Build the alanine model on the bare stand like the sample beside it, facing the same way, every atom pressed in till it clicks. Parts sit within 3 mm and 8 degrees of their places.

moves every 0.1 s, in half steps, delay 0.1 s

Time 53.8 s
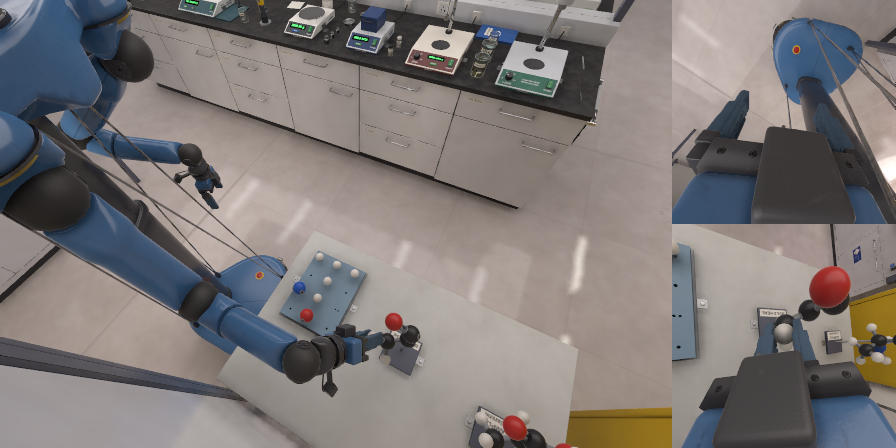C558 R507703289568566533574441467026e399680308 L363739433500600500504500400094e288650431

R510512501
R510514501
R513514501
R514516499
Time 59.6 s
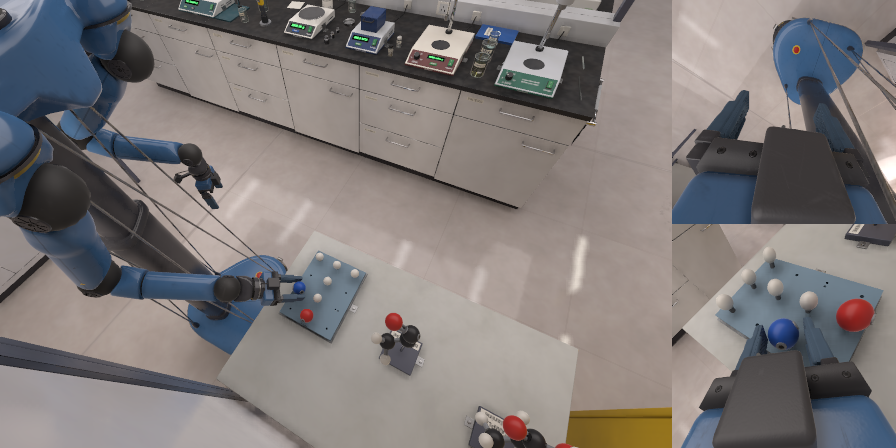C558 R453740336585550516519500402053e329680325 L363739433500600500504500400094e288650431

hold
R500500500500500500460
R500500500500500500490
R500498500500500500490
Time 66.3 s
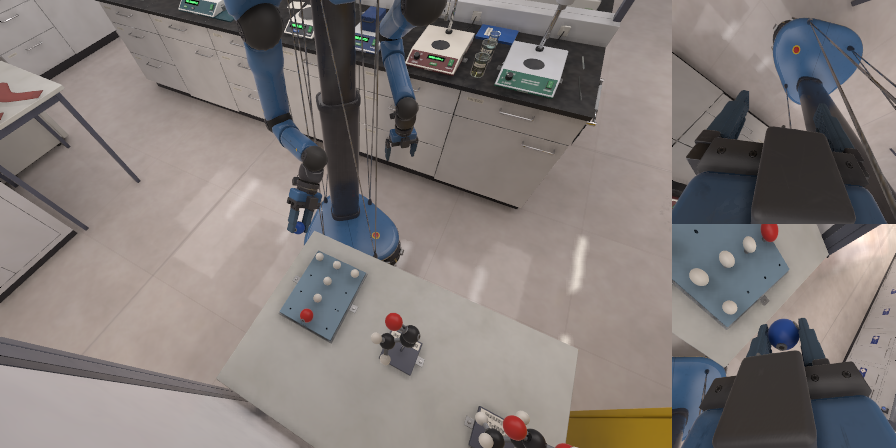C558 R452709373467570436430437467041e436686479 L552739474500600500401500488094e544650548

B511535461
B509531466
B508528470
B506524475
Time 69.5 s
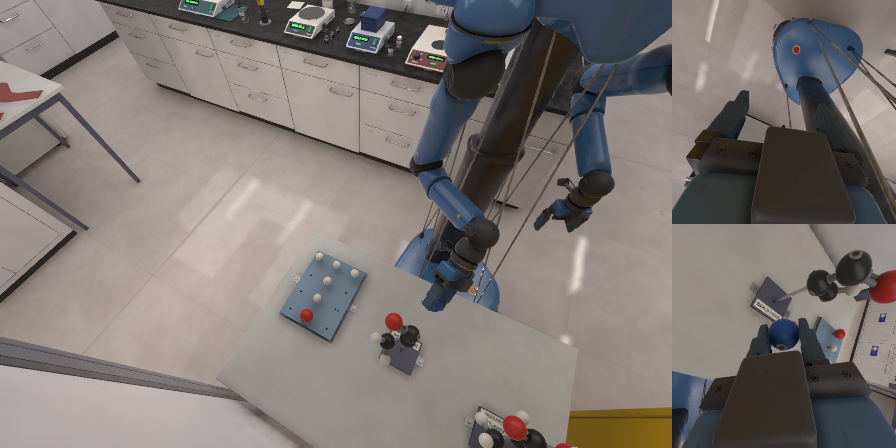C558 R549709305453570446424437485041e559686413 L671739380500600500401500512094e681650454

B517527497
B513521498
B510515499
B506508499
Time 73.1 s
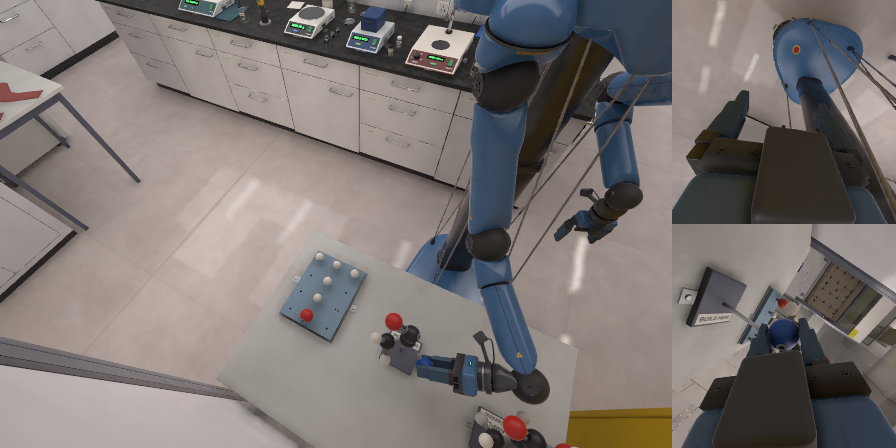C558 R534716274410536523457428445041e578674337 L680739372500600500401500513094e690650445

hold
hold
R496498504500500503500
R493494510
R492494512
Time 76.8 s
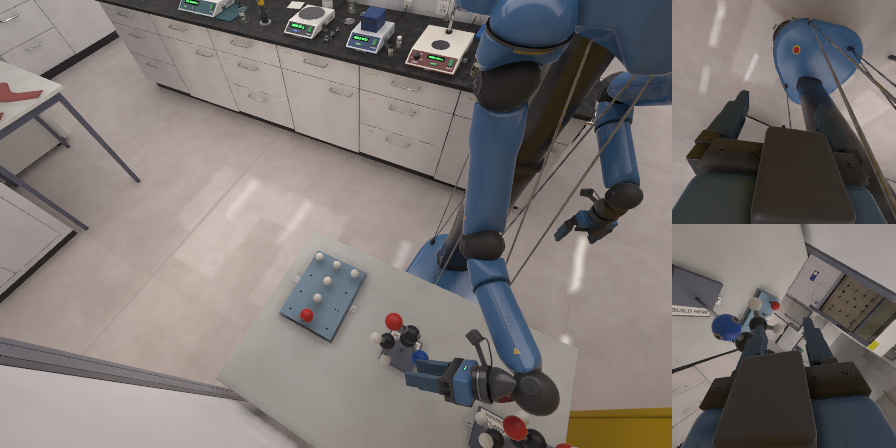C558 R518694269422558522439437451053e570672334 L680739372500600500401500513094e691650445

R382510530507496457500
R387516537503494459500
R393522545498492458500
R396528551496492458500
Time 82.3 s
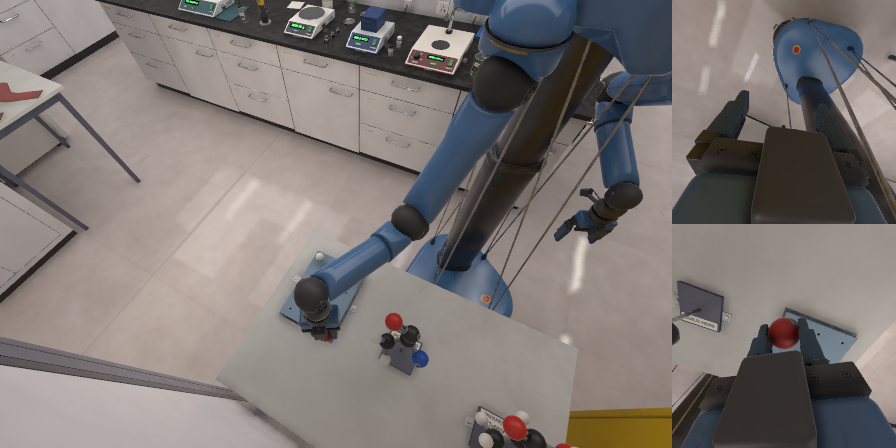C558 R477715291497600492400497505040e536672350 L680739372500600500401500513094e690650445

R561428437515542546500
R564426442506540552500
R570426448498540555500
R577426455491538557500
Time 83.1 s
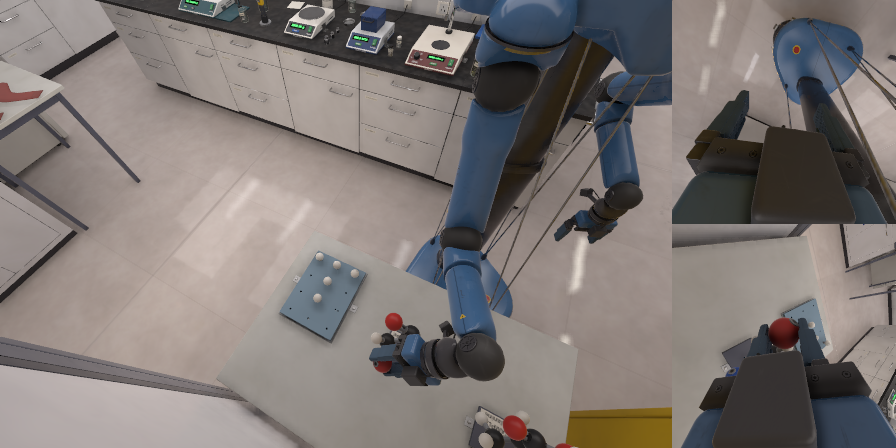C558 R512685272425565509451435558040e567675340 L680739372500600500401500513094e691650445

R607474514477520563500
R606490524478516562500
R589508531482510554500
R565520533488506543500
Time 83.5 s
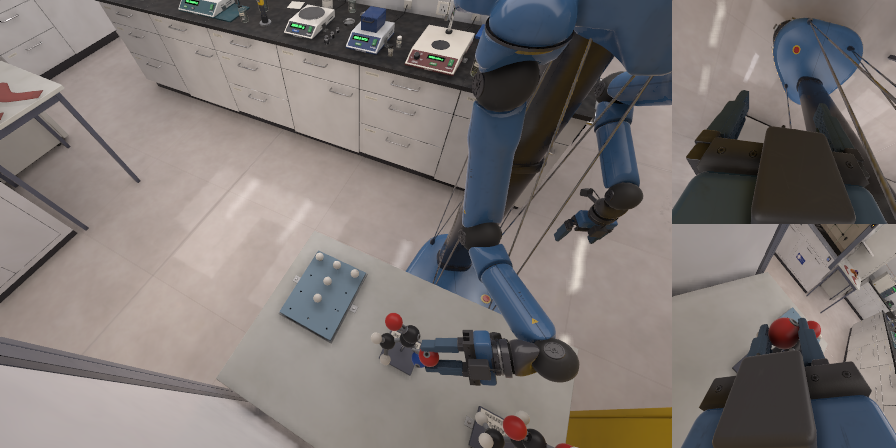C558 R535682276404527511489432573040e579679347 L680739372500600500401500513094e691650445

R531522529493504526500
R504518523498502511500
R493514513
R492508506
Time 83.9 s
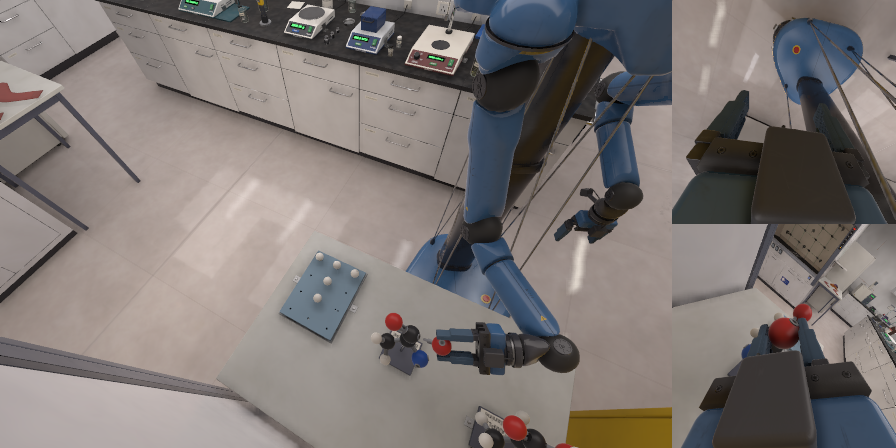C558 R539686281402515512499434575040e580681352 L680739372500600500401500513094e691650445

hold
hold
hold
hold
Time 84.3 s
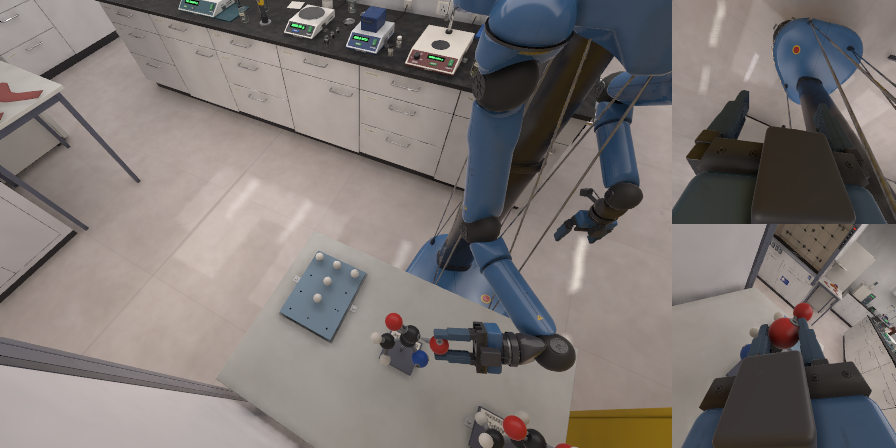C558 R538687281402515512498434575040e580681352 L680739372500600500401500513094e690650445

hold
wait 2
R497502503
R495504506
R492504506
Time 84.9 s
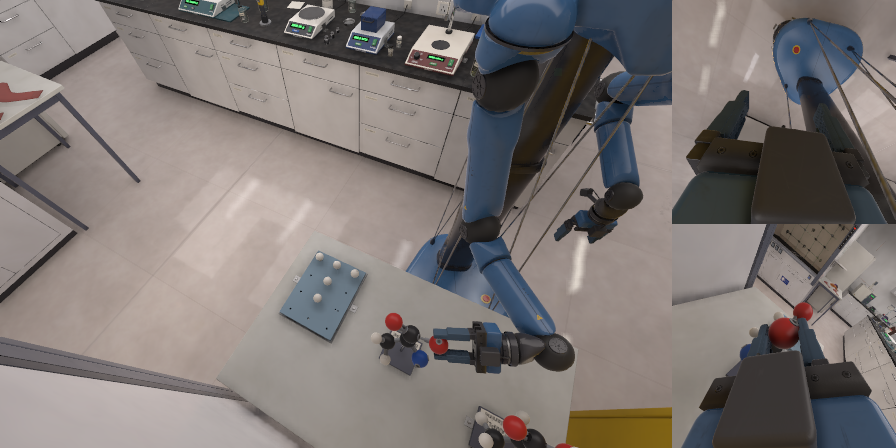C558 R537687282402515512498434575040e580681353 L680739372500600500401500513094e691650445

R489506506
R486508509
R483510509
R482512511
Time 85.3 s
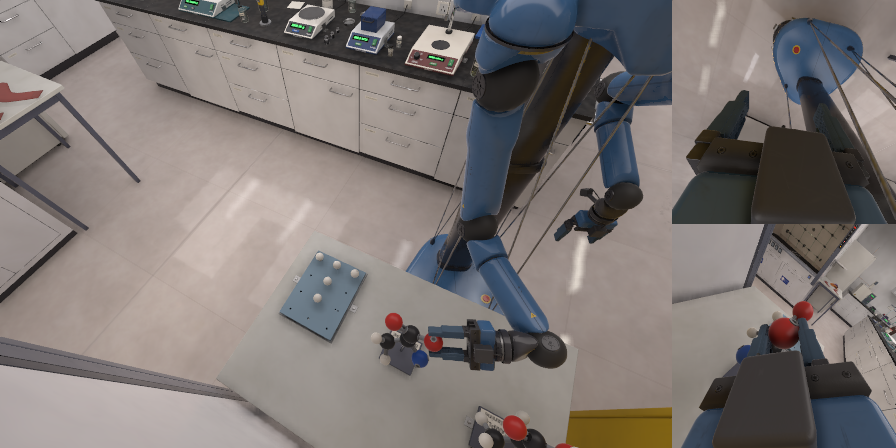C558 R535689283402515511498434575040e579682355 L680739372500600500401500513094e690650445

R476516514500500500500
R472520515
R469522515
R469522515
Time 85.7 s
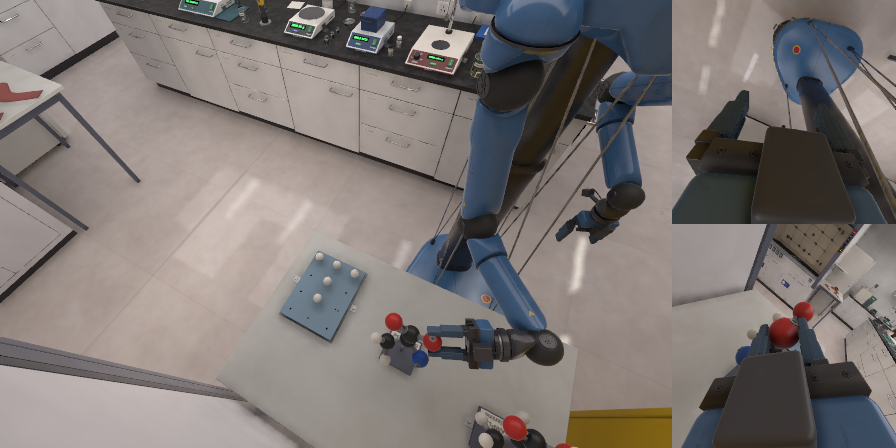C558 R535689283401513510499434575040e578683356 L681739371499600500401499513094e691650445

hold
hold
R481514509
R490508505
R494504503
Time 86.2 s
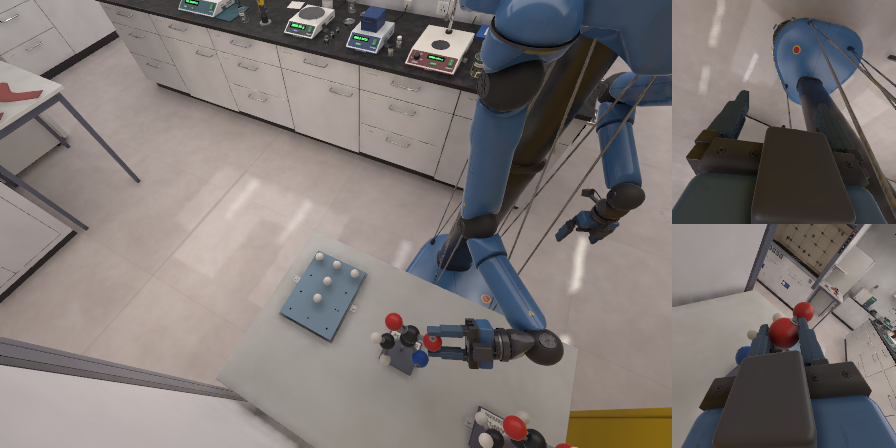C558 R535689283401513510499434575040e578683356 L681739371499600500401499513094e691650445

R496500502501502496513
R496500502
R496500502
hold
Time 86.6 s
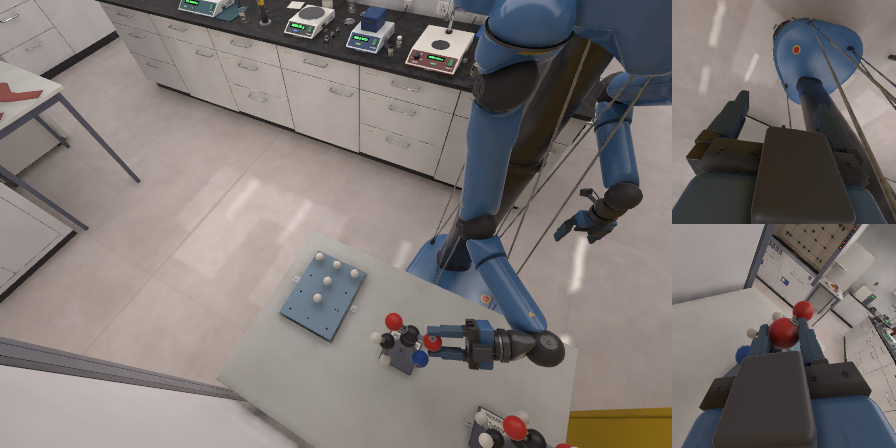C558 R535689283402515511499434575040e579682355 L680739372500600500401500513094e690650445

hold
hold
hold
R508498500
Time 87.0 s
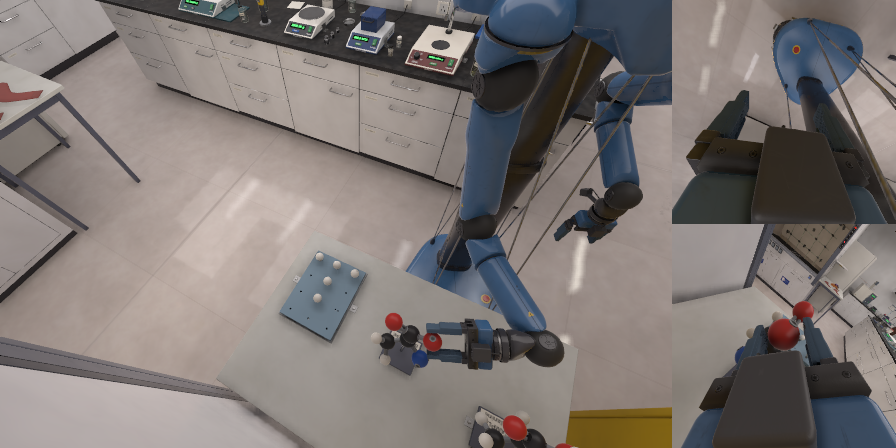C558 R535689283402516511498434575053e579682355 L680738372500600500401500513094e690650445

R515498498
R525496496
R531498499
R536510514493494499500
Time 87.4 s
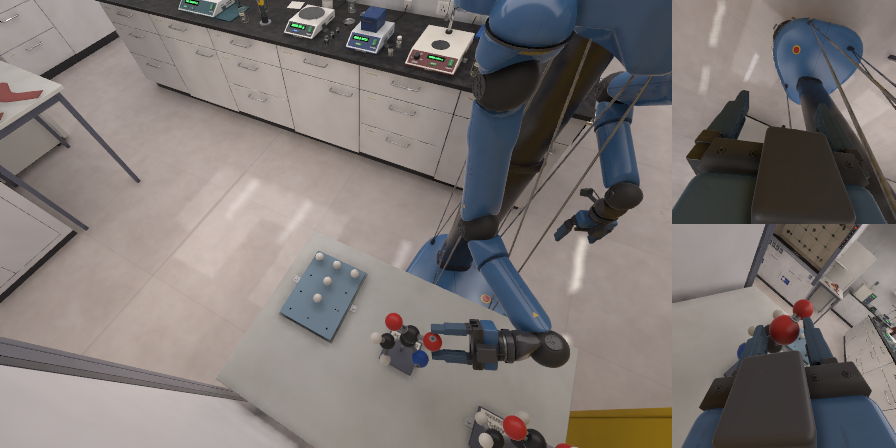C558 R540688283402516511498434575053e580682354 L680738372500600500401500513094e691650445

R535528533486486498500
R518542557478486491500
R493548575472490483500
R461548584468502473500
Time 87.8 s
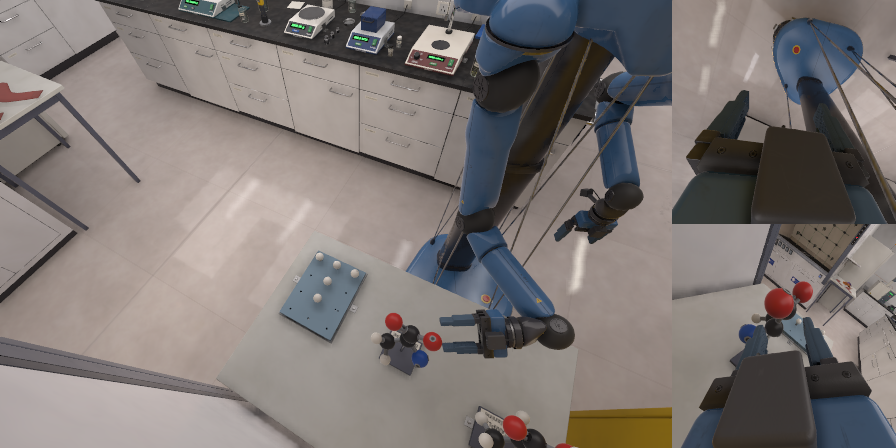C558 R545695291402521500488444582053e578687371 L680739371500600500401500513094e691650445

R433546585468514467500
R418542582472524463500
R415538580474530460486
R415536577477536460500
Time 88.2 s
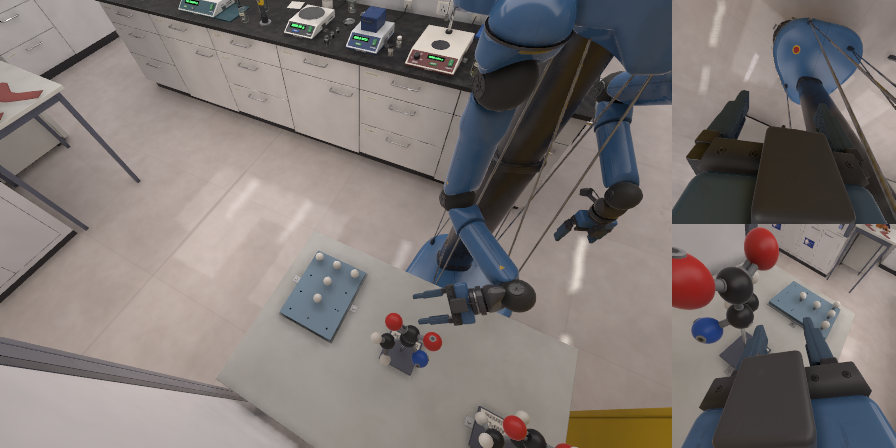C558 R530705310411546504488468594053e573688388 L680738372500600500401500513094e690650445

R418538577479538458500
R422542578479538458500
R425546581477540457500
R431554581476538458500
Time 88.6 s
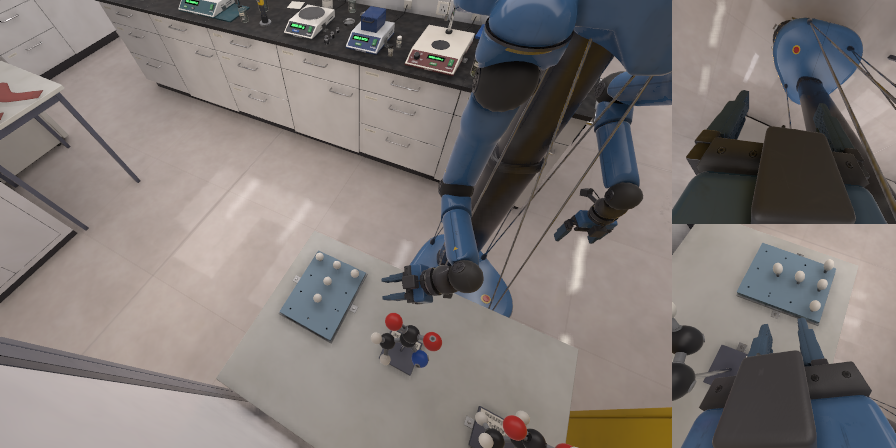C558 R512714327433573516508486599039e576688392 L680739372500600500401500513094e691650445

R439558577476534458500
R454558567479528464500
R468554552482520472500
R480544533488512483500
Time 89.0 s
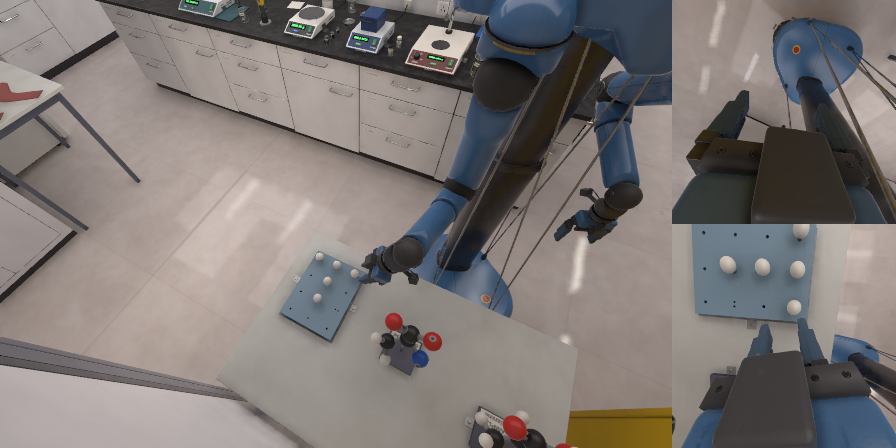C558 R501726343461591514530498595039e578688391 L680738372500600500401500513094e690650445

R488532519494506492500
R495522509498502496500
R496512502
hold
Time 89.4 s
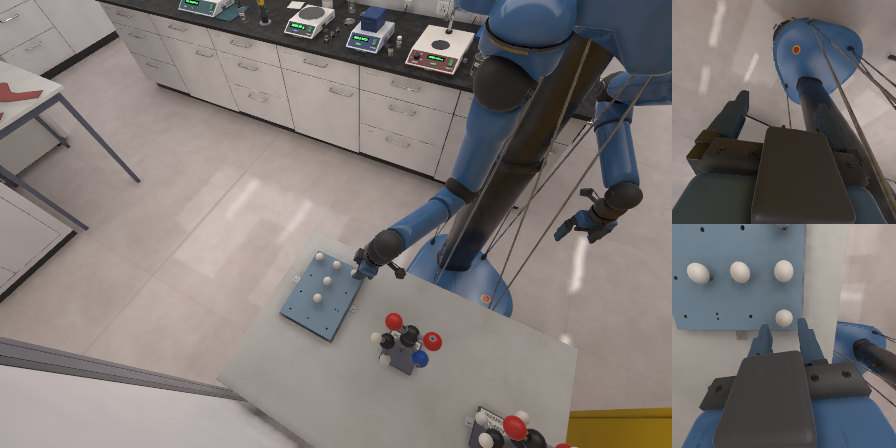C558 R499733347468594511534500594039e579688390 L680739372500600500401500513094e691650445

hold
hold
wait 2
R494514503
R490530505
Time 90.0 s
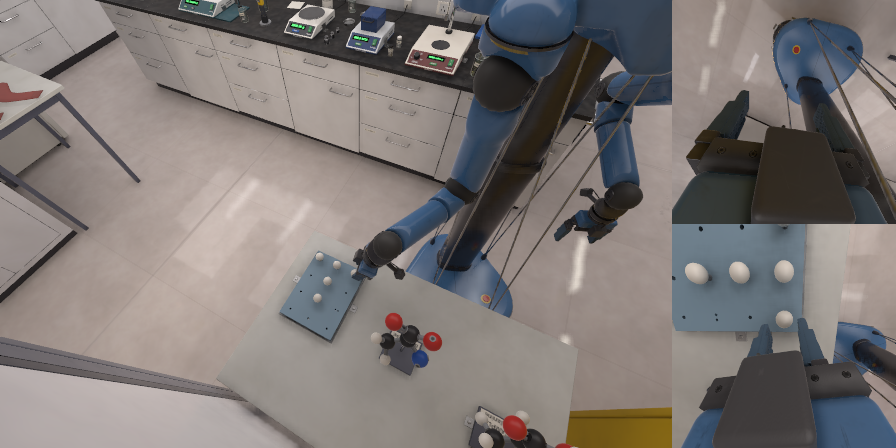C558 R498734347467594511533500594039e578688390 L680739372500600500401500513094e691650445

R487534505
R489532503
R492526503
R493516502500500500461
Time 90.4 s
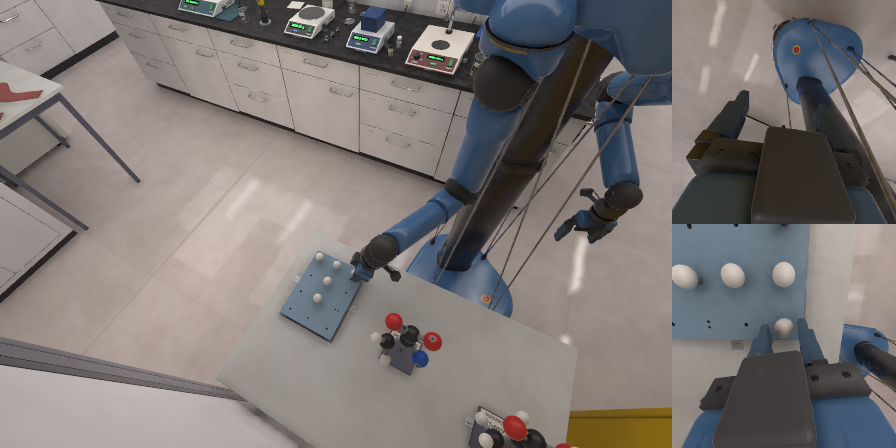C558 R496741348468594512533500594039e578688390 L680738372500600500401500513094e690650445

R497508500
R500502500
hold
hold
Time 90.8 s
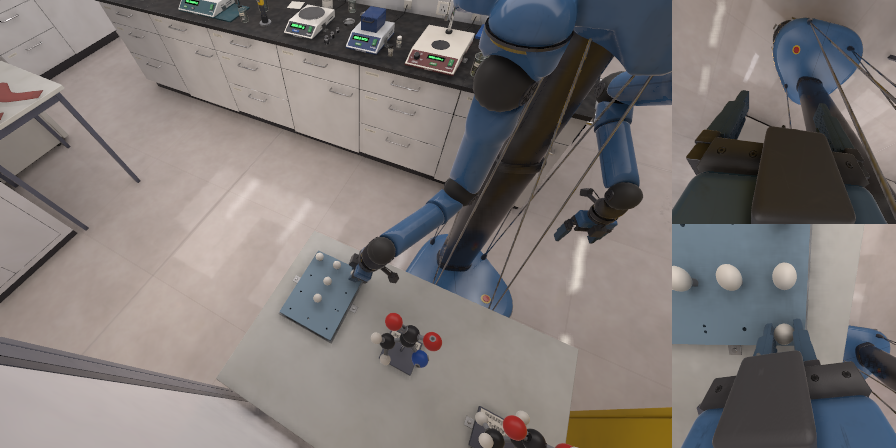C558 R495742348468594512533500594026e578688389 L680739372500600500401500513094e690650445

R500490500
R501480501
R501470501
R503464497
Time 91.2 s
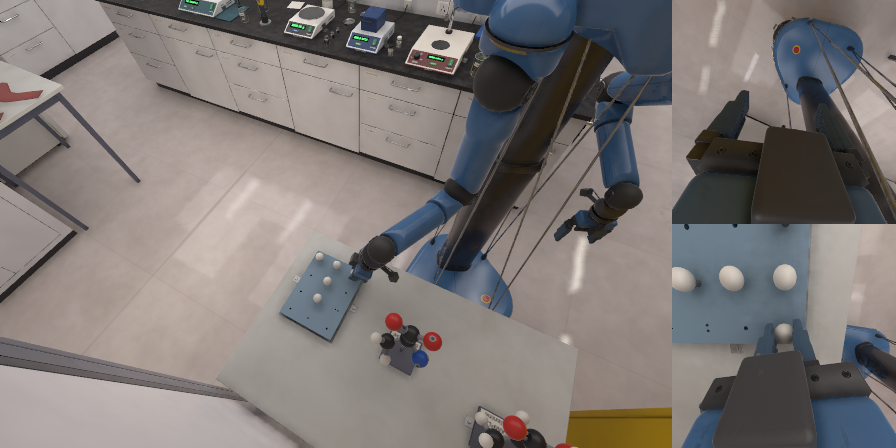C558 R495739348468594512533500594026e578688390 L680739372500600500401500513094e690650445

R516468480503500506500
R535476459505502513500
R553476446509500519500
R563470435511496526500
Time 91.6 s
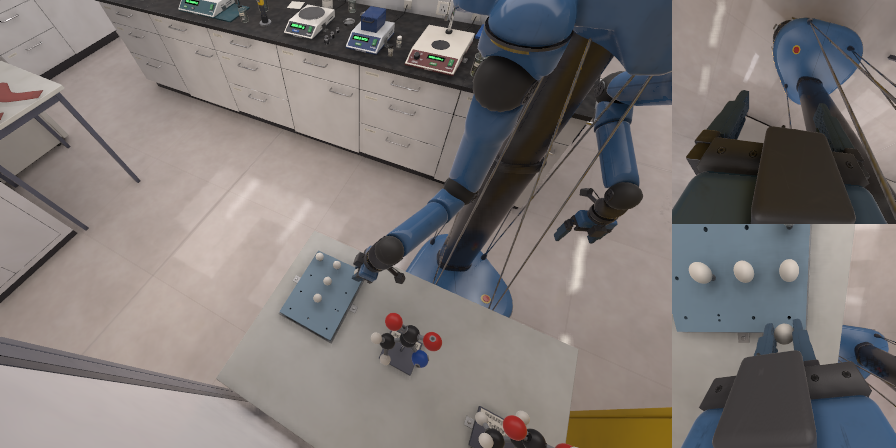C558 R502732340459590516534499594026e578688391 L680738372500600500401500513094e690650445

R571466429513490533500
R575462425513484539500
R575460422512480543500
R575460419510478548500
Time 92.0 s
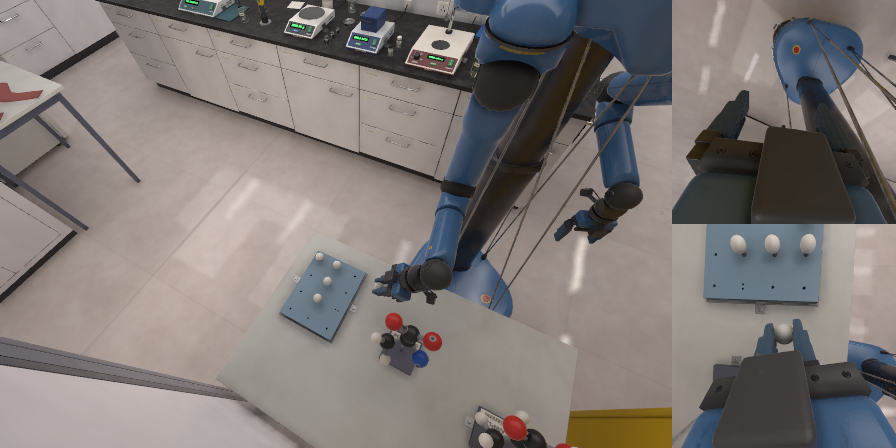C558 R516725326437575518526498597026e574688391 L680739372500600500401500513094e691650445

R576460418509476549500
R576460415508476551500
R576462412508476551500
R576464409508478548500
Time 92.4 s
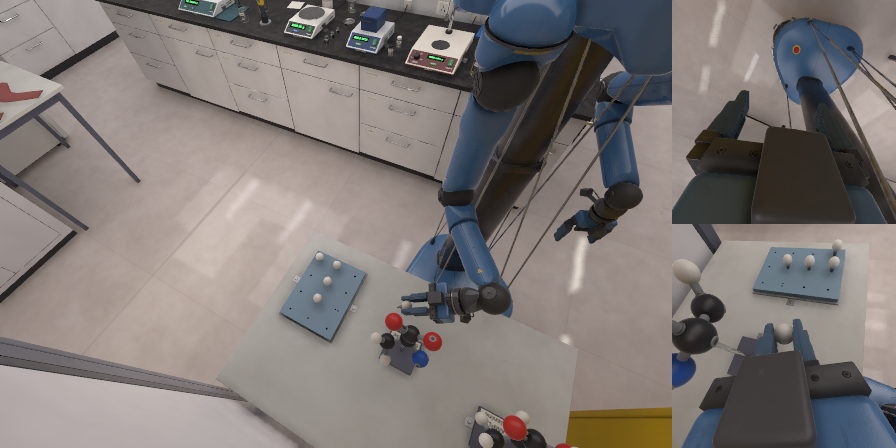C558 R533716308411545509509499600026e574688380 L680738372500600500401500513094e690650445

R570466404509478546500
R563468403512480546500
R545474408513486539500
R524480421514490529500
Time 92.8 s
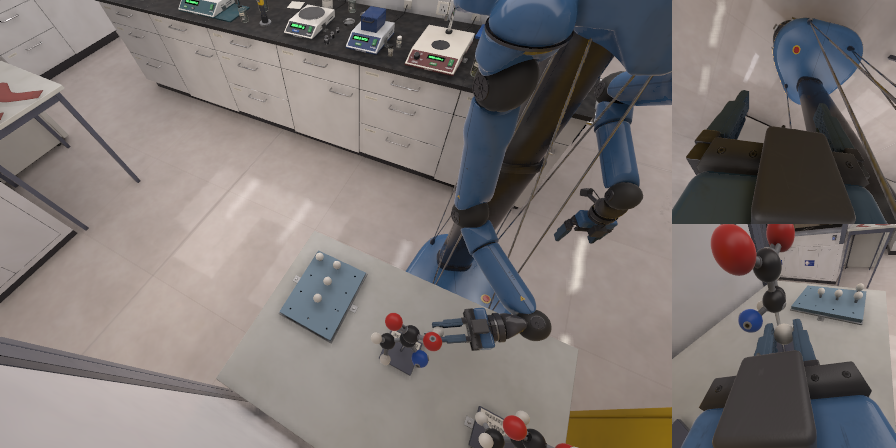C558 R548709287401511496495491599026e582684360 L680739372500600500401500513094e690650445

R499492448512494517500
R483500474506498508500
R483504492
R489502500
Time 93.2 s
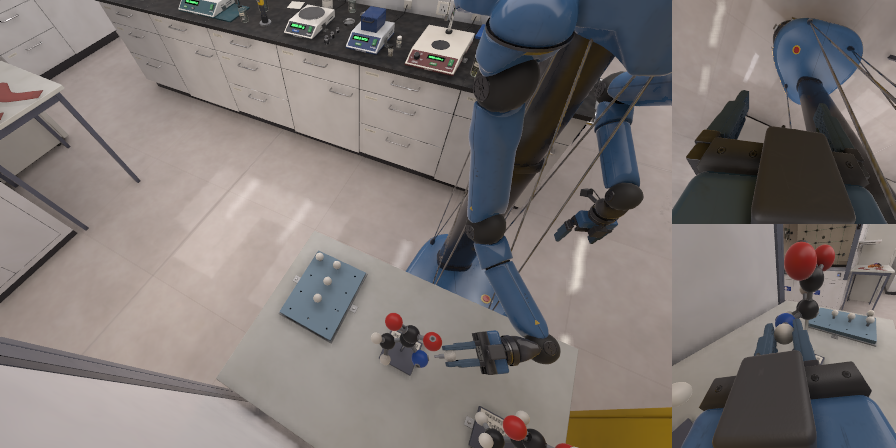C558 R547707277400499494494484599026e583681353 L680739371500600500401500513094e691650445

hold
hold
R500502500
hold
